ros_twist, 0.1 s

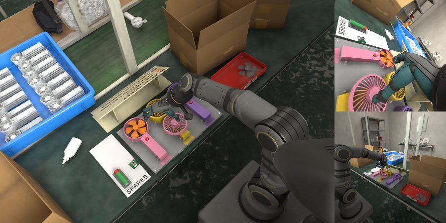R 467 71 81, 4 3 -100, 72 69 5, 81, tips 13 -18 99, 18 97 100, 3 98 101. Base. Camera -3 350 922, 47 -31 -83, -66 -74 -10

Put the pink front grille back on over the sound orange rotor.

twist: {linear: {x: -0.058, y: -0.063, z: -0.004}, angular: {x: -0.02, y: 0.02, z: 0.71}}
gripper: {position: 0.081}
thumb: {thumb_x: 0.000, thumb_y: 0.000, thumb_z: 0.000}
index: {index_x: 0.000, index_y: 0.000, index_z: 0.000}
middle: {middle_x: 0.000, middle_y: 0.000, middle_z: 0.000}
cmd_vel: {linear: {x: 0.000, y: 0.000}, angular: {z: 0.00}}
